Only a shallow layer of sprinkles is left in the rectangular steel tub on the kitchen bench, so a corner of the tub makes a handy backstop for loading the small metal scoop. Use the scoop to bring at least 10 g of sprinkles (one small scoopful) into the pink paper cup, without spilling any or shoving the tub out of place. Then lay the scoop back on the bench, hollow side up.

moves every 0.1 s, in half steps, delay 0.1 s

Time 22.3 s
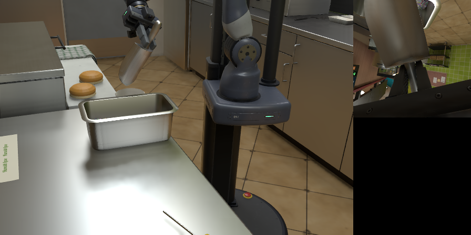C525 R482566516528554420573542554016e538494575

R533518430538476537500
R528526426539476539500
R525532423539476539500
R519538421538476537500
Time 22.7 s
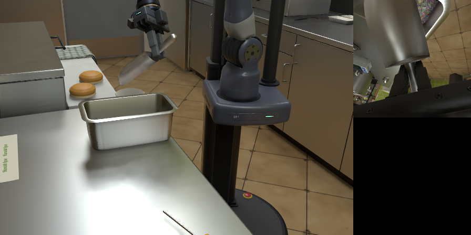C525 R489571499518584449546539580016e546493569

R515542417535478536500
R510546415533480535500
R506548417531480532500
R500550418527482527500
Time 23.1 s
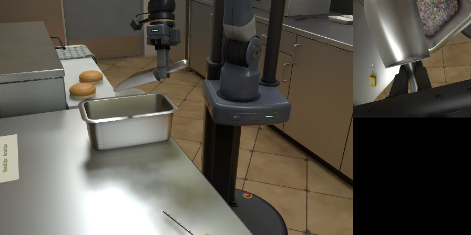C525 R492581480500597475522524594016e541496554

R497554417525486523500
R496556419521488521500
R494560420518488518500
R493566423512492514500
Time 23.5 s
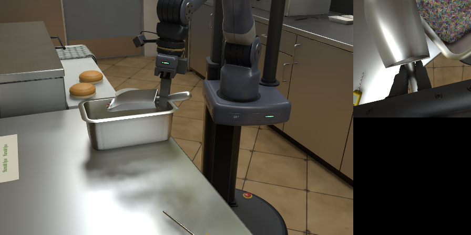C525 R491592464486599491510510599016e537503538

R492572430510494511500
R494578438505496506500
R495580449502496504500
R497570466501498502500
